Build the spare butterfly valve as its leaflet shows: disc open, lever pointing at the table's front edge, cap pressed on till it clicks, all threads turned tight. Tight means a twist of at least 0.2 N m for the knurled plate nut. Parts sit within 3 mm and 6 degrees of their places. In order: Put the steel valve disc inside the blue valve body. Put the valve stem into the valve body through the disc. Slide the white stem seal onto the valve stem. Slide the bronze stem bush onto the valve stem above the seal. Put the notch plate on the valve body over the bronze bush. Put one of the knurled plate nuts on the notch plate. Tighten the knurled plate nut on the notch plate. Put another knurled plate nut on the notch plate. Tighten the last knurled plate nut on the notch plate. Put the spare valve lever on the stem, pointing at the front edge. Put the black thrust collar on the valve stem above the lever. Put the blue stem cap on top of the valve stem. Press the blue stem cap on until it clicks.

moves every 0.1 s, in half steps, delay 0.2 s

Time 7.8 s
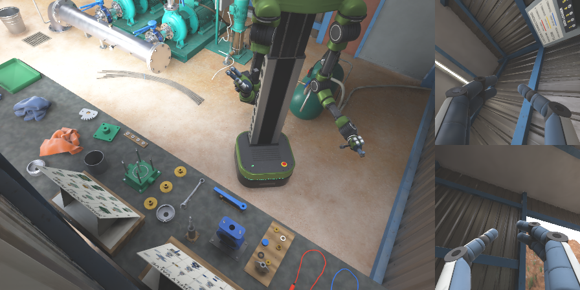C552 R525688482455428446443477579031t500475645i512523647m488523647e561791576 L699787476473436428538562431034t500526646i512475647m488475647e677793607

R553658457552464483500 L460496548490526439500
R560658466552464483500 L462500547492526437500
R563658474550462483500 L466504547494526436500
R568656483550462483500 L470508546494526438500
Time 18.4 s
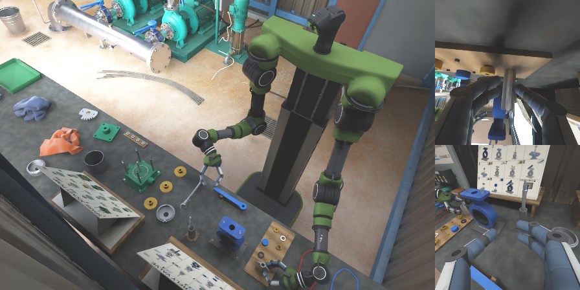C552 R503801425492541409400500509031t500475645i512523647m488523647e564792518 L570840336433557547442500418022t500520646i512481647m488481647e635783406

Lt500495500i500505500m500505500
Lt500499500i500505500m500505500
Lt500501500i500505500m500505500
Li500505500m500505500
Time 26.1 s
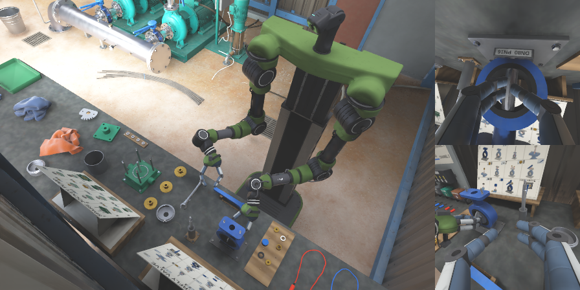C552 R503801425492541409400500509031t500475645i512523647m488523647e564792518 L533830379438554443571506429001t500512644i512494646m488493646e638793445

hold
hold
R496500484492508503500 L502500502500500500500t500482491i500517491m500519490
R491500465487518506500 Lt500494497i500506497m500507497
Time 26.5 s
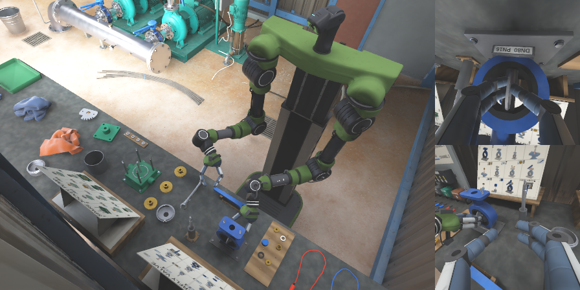C552 R503801425492541409400500509031t500475645i512523647m488523647e564792518 L532830377438554443571506429001t500512644i512494646m488493646e637793444

R485502444479528509500 Lt500501500i500499500m500499500
R483502432473534510500 L502500500t500502500i500498500m500498500
R480502426469538510500 Lt500503500i500497500m500497500
R478502422469538512500 Lt500504500i500496500m500496500
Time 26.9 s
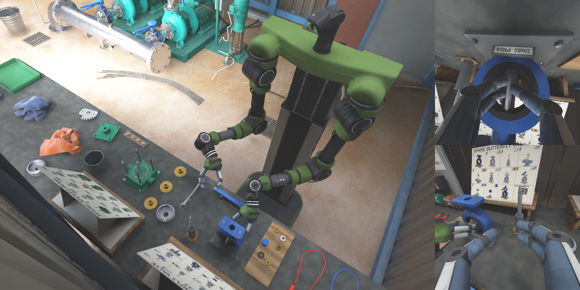C552 R501801420484535408401499517031t500475645i512523647m488523647e565792519 L532830377438554443571506429004t500513644i512493646m488493647e637792444

R476502420469540512500 Lt500508501i500490500m500490500
R476504420469540512500 L502500504t500505501
R473504417469538512500 L510498515t500501501
R469504417473534510500 L520498528t500499500
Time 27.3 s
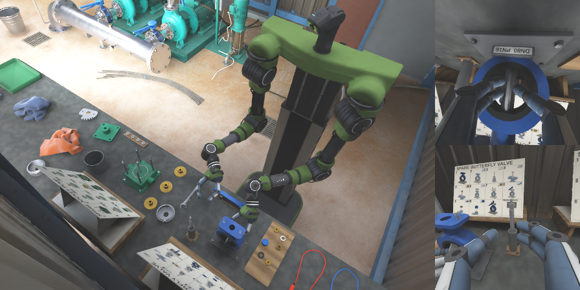C552 R497801408463518409407497537031t500475645i512523647m488523647e565792522 L532830377438554443571506429014t500518645i512488646m488487647e637792444

R468502425481526507500 L529496539
R472500439488516504500 L532496544
R481500462494508503500 L532496544
L529496539
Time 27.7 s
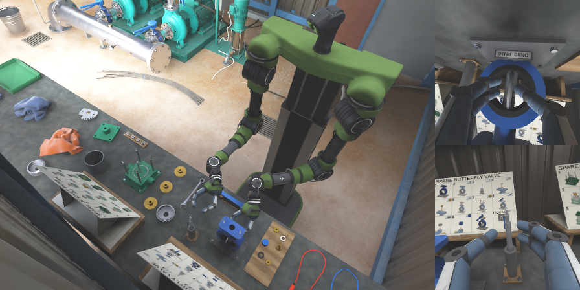C552 R490801393445502417417500555031t500475645i512523647m488523647e560792518 L535830381438554443571506429021t500520645i512482646m488481647e640793445

R497498494 L520496528
hold
L505498507
hold
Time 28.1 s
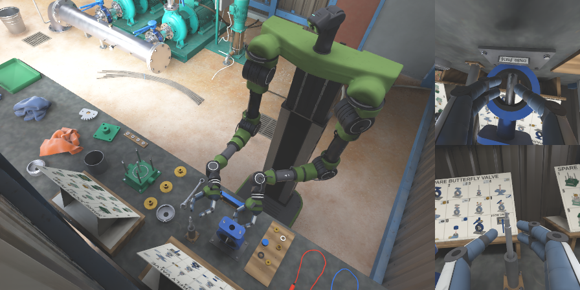C552 R488801390443500418418500557031t500475645i512523647m488523647e557793515 L539829387438554442571506429021t500519645i512482646m488481647e646793446

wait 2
Lt500503502i500497502m500497501
Lt500517505i500484505m500484504
Lt500536505i500467505m500470504
Lt500546500i500453500m500455500
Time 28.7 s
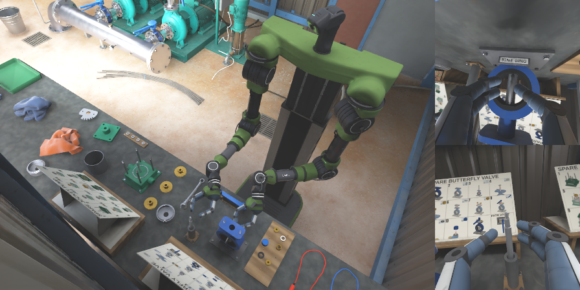C552 R488801389443500418418500557031t500475645i512523647m488523647e557793514 L539829387438554443571506429022t500520645i512481646m488481647e646793447

Lt500535496i500464496m500464497
Lt500522494i500476494m500474495
hold
hold
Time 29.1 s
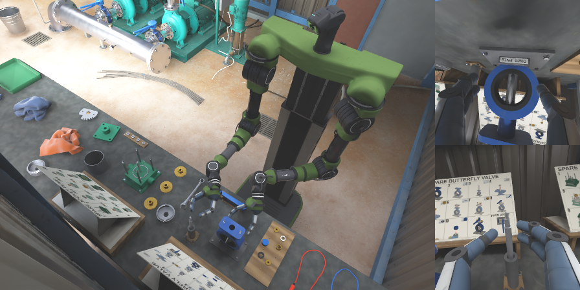C552 R488801390443500418418500557031t500475645i512523647m488523647e557793514 L539829387438554443571506429100t500560650i512442652m488444651e646793447

Lt500502500
R497500494
R490500485500502500500 Li500499500
R482500472500504500500
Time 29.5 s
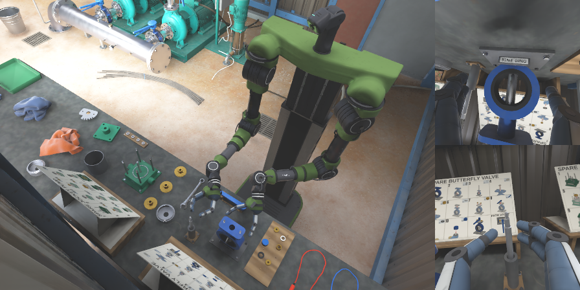C552 R488801390443500418418500557031t500475645i512523647m488523647e557793514 L539829387438554443571506429126t500575645i512427646m488426647e646793447

R475500461
R475500459500504500500
R475500463
R483500474
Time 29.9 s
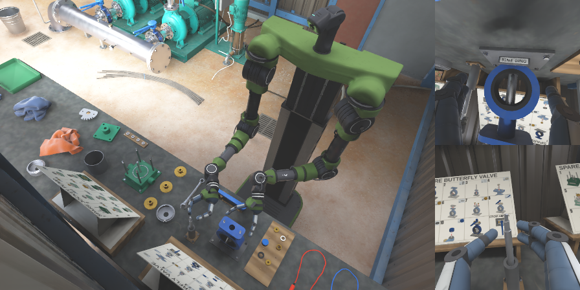C552 R486802386442500419419500558031t500475645i512523647m488523647e554793511 L539829387438554443571506429126t500575646i512426646m488426647e646793447

hold
hold
hold
hold
